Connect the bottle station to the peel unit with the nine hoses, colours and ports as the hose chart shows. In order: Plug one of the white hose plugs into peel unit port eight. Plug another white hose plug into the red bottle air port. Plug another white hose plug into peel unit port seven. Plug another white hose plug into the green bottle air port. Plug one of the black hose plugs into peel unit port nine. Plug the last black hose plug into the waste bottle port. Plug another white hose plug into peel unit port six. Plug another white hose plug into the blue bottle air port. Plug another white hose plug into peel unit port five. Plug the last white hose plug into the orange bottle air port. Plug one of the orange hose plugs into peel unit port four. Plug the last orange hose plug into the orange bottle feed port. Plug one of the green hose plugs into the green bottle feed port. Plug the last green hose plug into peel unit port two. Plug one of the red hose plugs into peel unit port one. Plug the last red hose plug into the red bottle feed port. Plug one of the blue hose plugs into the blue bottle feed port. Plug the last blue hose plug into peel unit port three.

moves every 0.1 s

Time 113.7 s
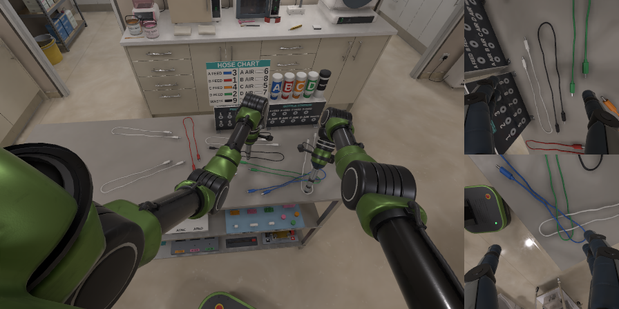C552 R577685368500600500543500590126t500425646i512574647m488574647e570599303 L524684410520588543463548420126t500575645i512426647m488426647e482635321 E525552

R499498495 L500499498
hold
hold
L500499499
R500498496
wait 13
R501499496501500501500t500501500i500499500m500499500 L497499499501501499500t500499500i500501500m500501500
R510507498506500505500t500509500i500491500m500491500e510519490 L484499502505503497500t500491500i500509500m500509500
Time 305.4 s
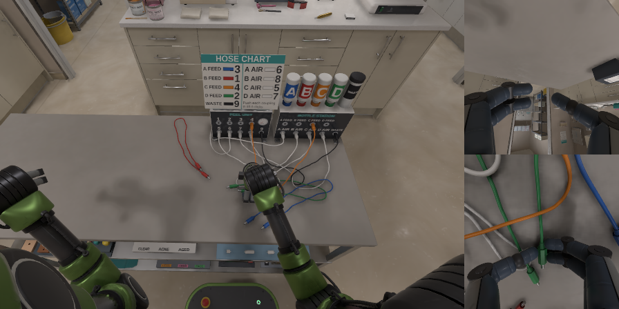C555 R514693342490599500498500400009t500487629i512512631m488513631e553659248 L354641326467572561409494459026t500522629i512479631m488478631e435658253 E500554

R500504498t500500501i500499500m500499499
Rt500507496i500495497m500494497
R501505498500500500500t500514490i500490493m500488493
Rt500519485i500485490m500484490
Rt500518487i500486492m500485491
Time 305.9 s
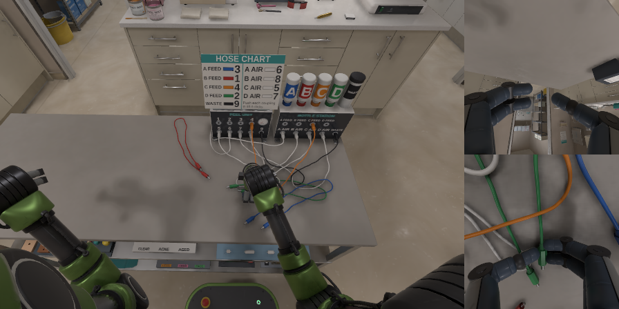C555 R514693342490599501498501400005t500489626i512510629m488512630e554659248 L355641326467572561409494459026t500522629i512479631m488478631e435658253 E500554

hold
Rt500516489
R501500499
R501487499
R501473499
R500462499
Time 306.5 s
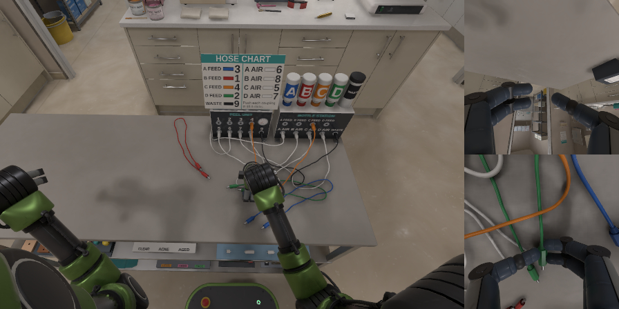C555 R514691342490600500498500400004t500490626i512511629m488512630e553659248 L354641326467572561409494459026t500522629i512479631m488478631e435658253 E500554

R500463499
R500474499
R501487499
hold
hold
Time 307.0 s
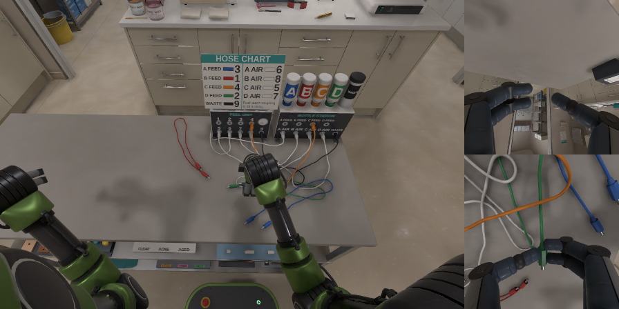C555 R514680342490599501498500400004t500490626i512511629m488512630e552659252 L354641326467572561409494459026t500522629i512479631m488478631e435658253 E500554

hold
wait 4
R511489505500506500500
R522477511500512500500
R534464519500518500500
R542458523500521499500
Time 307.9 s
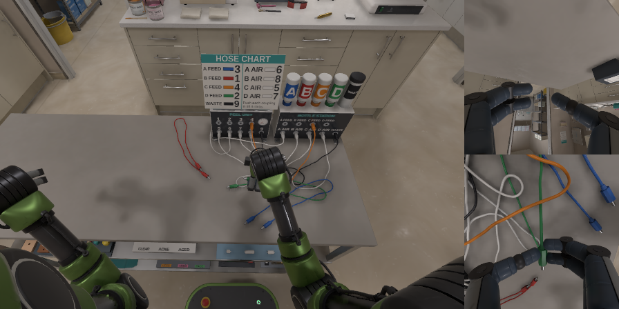C555 R520674345490599502487500401004t500490626i512511630m488512630e551658256 L355641326467572561409494459026t500522629i512479631m488478631e435658253 E500554

R549457527500525499500
R554461529500527499500
R559472532500530499500
R563483534499532499500
R565492535499533499500
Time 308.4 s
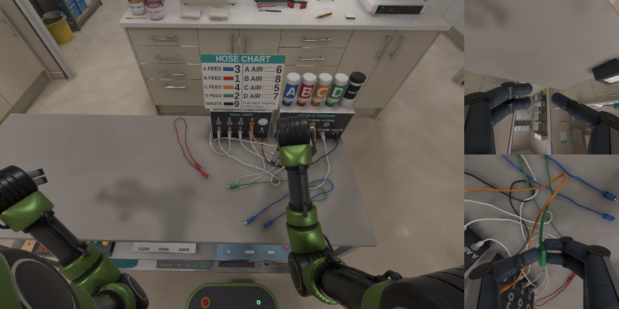C555 R544659359492600505448500415004t500490626i512511630m488512630e551654272 L355641326467572561409494459026t500522629i512479631m488478631e435658253 E500554

R565497536499534499500
R565500536500534499500
R565501536500534499500
R565503536500534498500
R565505535500533498500
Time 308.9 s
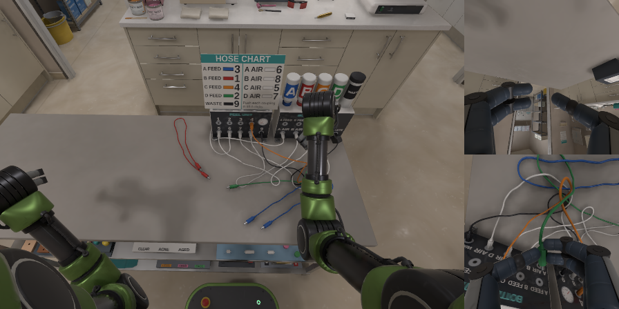C555 R572659375495600507412499452004t500490626i512511630m488512630e557647289 L354641325467572561409494459026t500522629i512479631m488478631e435658253 E500554

R561509534500531499500
R555513533500528499500
R543518531500522499500
R531522529500516499500
R517524524500509499500
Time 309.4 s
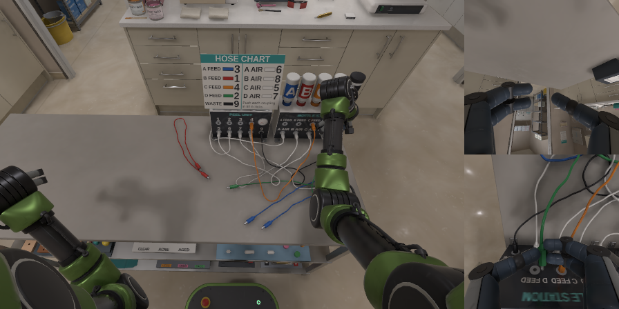C555 R594665389499600507401499490004t500490626i512511630m488512630e565637303 L354641325467572561409494459026t500522629i512479631m488478631e435658252 E500554

R507522518
R501515510501501500500
hold
hold
hold
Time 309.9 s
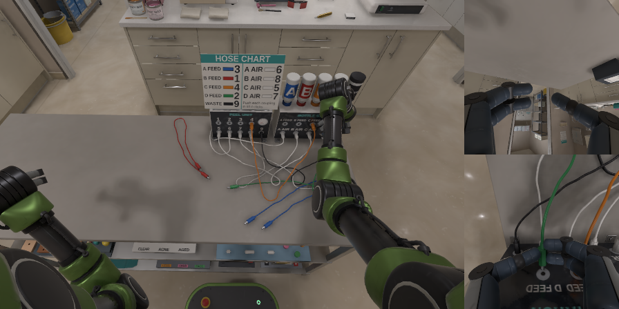C555 R596671394499600507400500493004t500490626i512511630m488512630e566634306 L354641325467572561409494459026t500522629i512479631m488478631e435658252 E500554

R500499503500500499500
R499499507499500499500
R499499510
R500499509499501500500
R501498508
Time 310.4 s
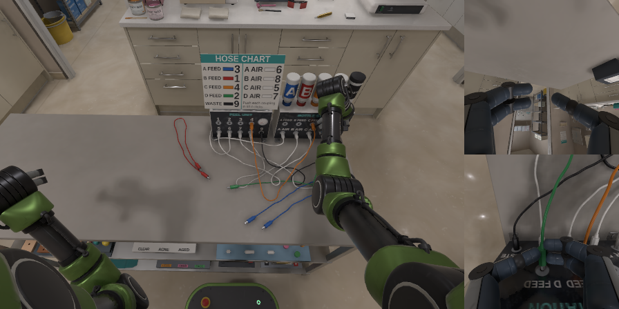C555 R596671397500600506400500494004t500490626i512511630m488512630e566631309 L354641325467572561409494459026t500522629i512479631m488478631e435658252 E500554

R501499507
R500499508
R500499511
R500499512
R501499513
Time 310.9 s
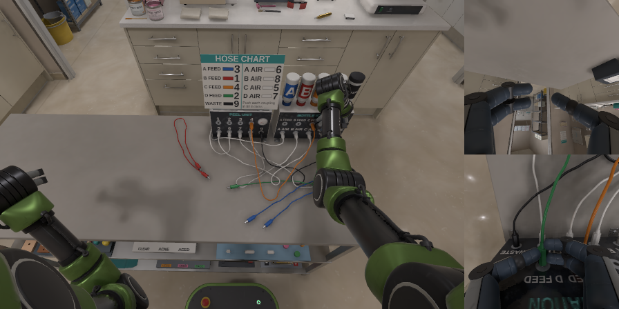C555 R596671400500600505400500494004t500490626i512511630m488512630e566628312 L354641326467572561409494459026t500522629i512479631m488478631e435658253 E500554

R501498514
R501499511
hold
R501499509
R501499506
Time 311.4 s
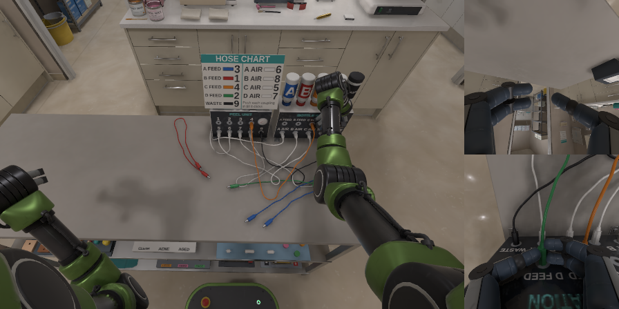C555 R596671403500600505400500494004t500490626i512511630m488512630e566626315 L354641326467572561409494459026t500522629i512479631m488478631e435658255 E500554

R500499502
R500499499
R500499497
R500499497
hold
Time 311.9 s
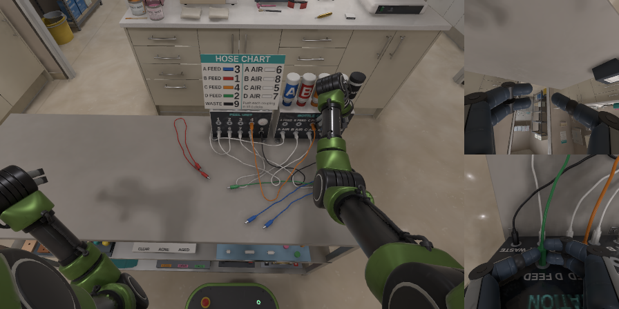C555 R596671401500600506400500494004t500490626i512511630m488512630e566629311 L354641326467572561409494459026t500522629i512479631m488478631e434658253 E500554

hold
hold
R499498499t500513492i500488493m500487492
R499498500t500504498i500496497m500495497
R500496500t500492503i500506500m500505500
R500492499t500488503i500510500m500509500
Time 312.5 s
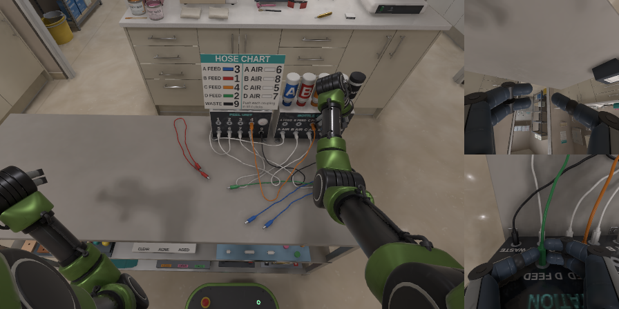C555 R596671400500600506400500494007t500488627i512512630m488513631e566628311 L354641325467572561409494459026t500522629i512479631m488478631e435658252 E500554

R499480495500499500500t500487503i500511501m500509500
R496470489500497500500t500492502i500507501
R485470481500492500500t500498501i500503501m500502501
R473478476500485500500m500500501
R460488473500479500500t500501500m500499500
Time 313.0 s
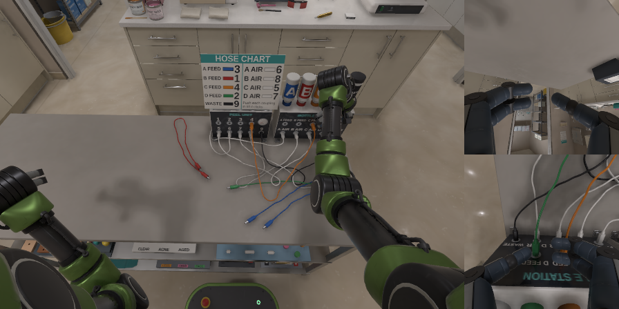C555 R593662396500600506401500488027t500477630i512522631m488522631e564632308 L354641325467572561409494459026t500522629i512479631m488478631e435658252 E500554

R454495473500475501500i500499500
R454499474500476501500
R460501477500479501500
R475500485500486500500
R489500492
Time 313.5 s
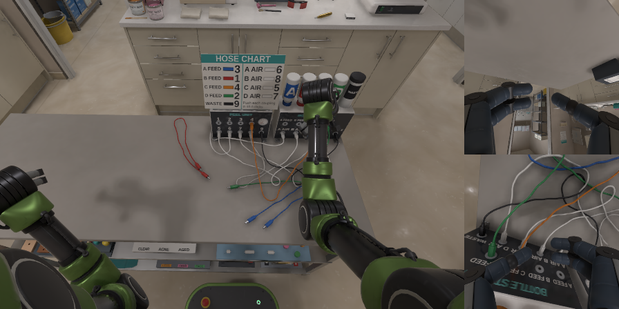C555 R575660386497600506410500456026t500478630i512521631m488521631e557642296 L354641325467572561409494459026t500522629i512479631m488478631e435658253 E500554

hold
hold
hold
R500499499
R500494499e500494501 L500494498e500495501
R500486499e500486501 L500486499e500486501
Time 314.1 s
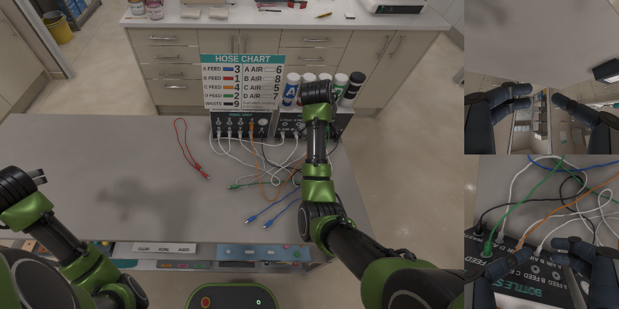C555 R573660385497600506412500453026t500478630i512521631m488521631e557643296 L354641325467572561409494459026t500522629i512479631m488478631e435658253 E500554

R501477499e500478501 L500476499e499478501
R501472499e500473501 L501472499e499474502
R501472499e500473501 L501472498e499474501
R500477499e500475500 L501477499e501476499
R500486499e500484500 L500486499e501484499
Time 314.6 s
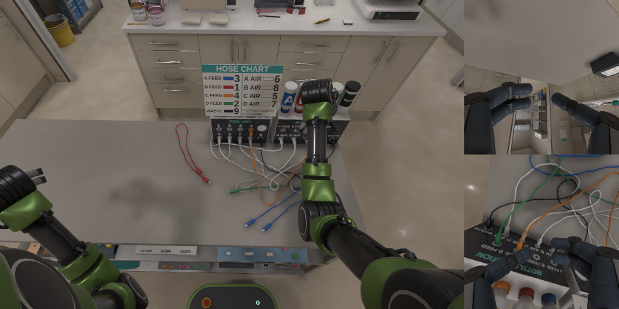C555 R573659385497600506412500453026t500478630i512521631m488521631e557642296 L354640325467572561409494459026t500522629i512479631m488478631e434658253 E500554

hold
hold
hold
L501498499
hold
R500499498
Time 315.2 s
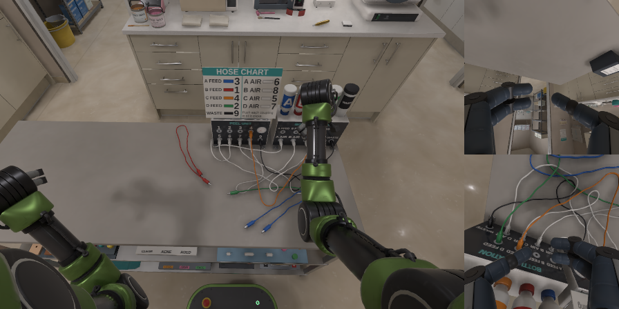C555 R573660385497600506412500453026t500478630i512521631m488521631e557643296 L354641325467572561409494459026t500522629i512479631m488478631e435658252 E500554

R491503493500494501500
R478509486501488501500
R463514478501480501500
R453517472501475500500
R445517468500470500500
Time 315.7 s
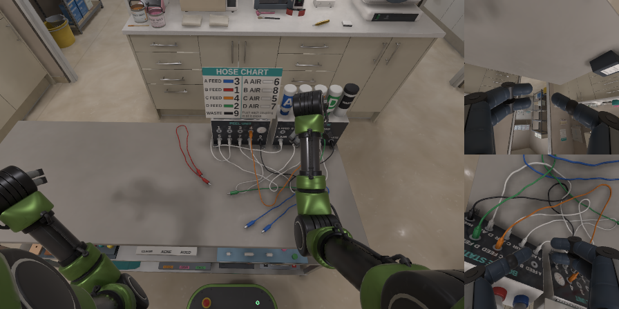C555 R562664379495600506423500436026t500478630i512521631m488521631e554648287 L354641325467572561409494459026t500522629i512479631m488478631e435658252 E500554

R441516466500468501500
R439513466501467501500
R439511465501467502500
R439511465500467502500
R439513465500467502500
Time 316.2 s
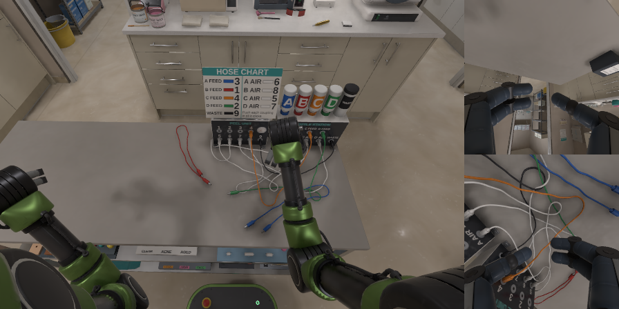C555 R535670364493600503463500407026t500478630i512521631m488521631e549655271 L355641325467572561409494459026t500522629i512479631m488478631e435658253 E500554

R441519466500468502500
R444526467500469502500
R450533471500472502500
R456538474500476501500
R466540480500481501500
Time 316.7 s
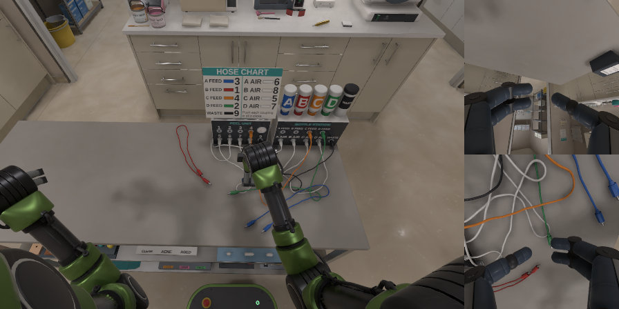C555 R511682351491600499507500400026t500478630i512521631m488521631e549657259 L355641326467572561409494459026t500522629i512479631m488478631e435658253 E500554

R475539485499486501500
R485534491500491502500
R493529494
R498519497
hold
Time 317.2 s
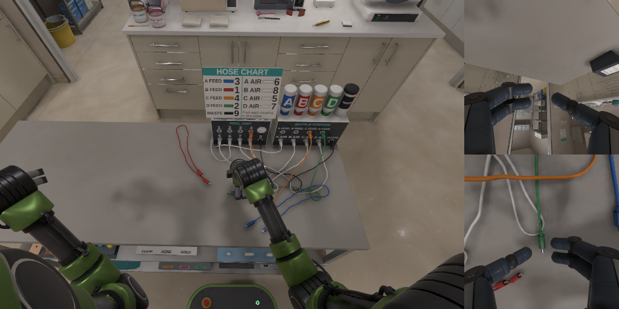C555 R504697347490599498521500402026t500478630i512521631m488521631e550658254 L355641326467572561409494459026t500522629i512479631m488478631e435658253 E500554

R501502499500500500500
hold
R501500499
Rt500503500i500497500m500497500
R501504499500501500500t500504498i500497499m500497499
R500510499t500502500i500498500m500498500
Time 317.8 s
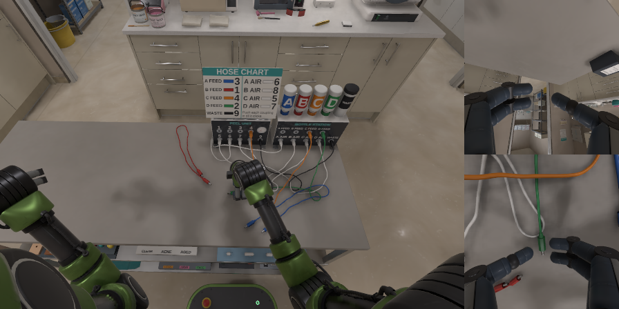C555 R504698347490599498520500402022t500480629i512519631m488519631e550658254 L355641326467572561409494459026t500522629i512479631m488478631e435658253 E500554

R500515499500502500500t500505498i500496499m500497499
R500517500t500511494i500492496m500492496
R500515499t500501500i500499500m500499500
R501512499501500500500t500498502
R501507499
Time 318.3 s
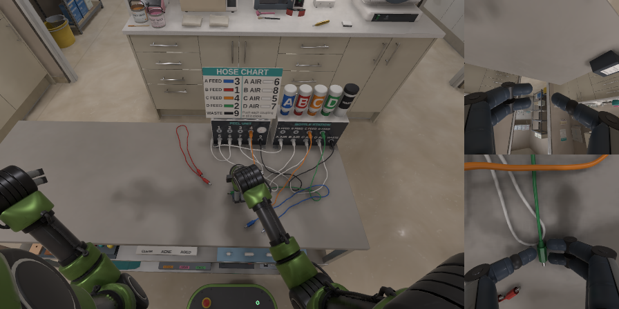C555 R504705347490599498519500402015t500484628i512516630m488516630e550658254 L355641326467572561409494459026t500522629i512479631m488478631e435658253 E500554

R501503499
hold
Rt500498501
hold
hold
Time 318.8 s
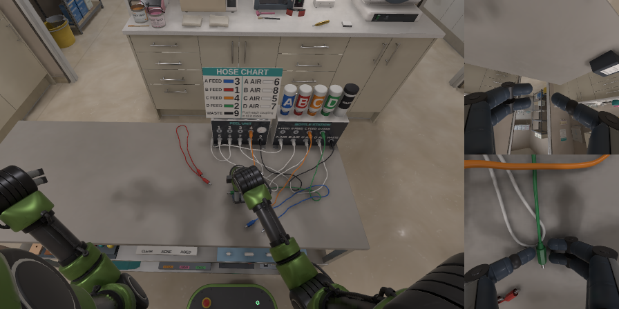C555 R504705347490600498519500402017t500483629i512517630m488517630e550658253 L355641326467572561409494459026t500522629i512479631m488478631e435658253 E500554

R501501499t500504501i500495501m500495501
Ri500495500
R501502499t500504500i500495500m500495500
R501503499t500505500i500495500m500494500
R501504499t500500501i500499500m500499499
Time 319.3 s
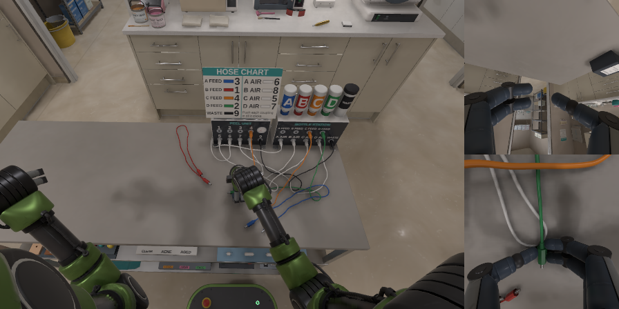C555 R504705347490600499519501402008t500487629i512512631m488512632e550658253 L355641326467572561409494459026t500522629i512479631m488478631e435658253 E500554

R501505499t500507496i500494497m500493496
Rt500515490i500488493m500487492
Rt500520485i500484490m500483489
Rt500518487i500485492m500484491
hold
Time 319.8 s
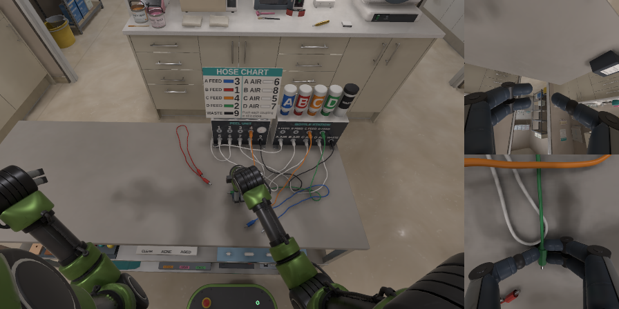C555 R504706347490600498519500402005t500490627i512511629m488512630e550658254 L355641326467572561409494459026t500522629i512479631m488478631e435658253 E500554

hold
R501488498
R501473498
R501462499
R501462499
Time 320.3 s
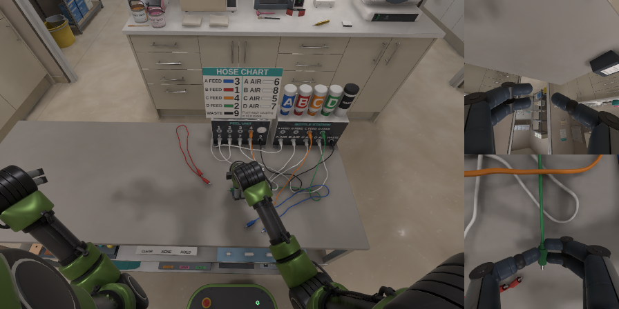C555 R504697347490600498519500402004t500490626i512511630m488512631e550658254 L355641326467572561409494459026t500522629i512479631m488478631e435658253 E500554

R501474499
hold
hold
hold
hold
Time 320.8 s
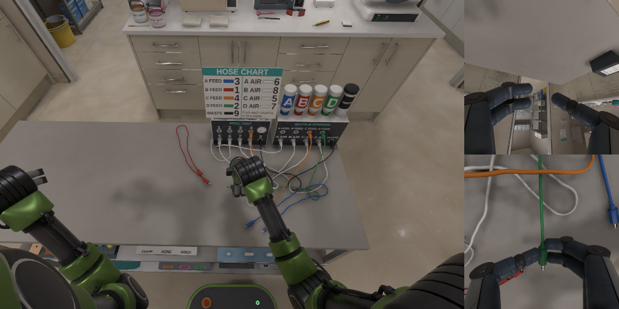C555 R504692347490600498519500402004t500491625i512511631m488513632e549658255 L355641326467572561409494459026t500522629i512479631m488478631e435658253 E500554

R505486504500506500500
R509472510500513500500
R515459518500520500500
R518456522500525499500
R521460526500530499500
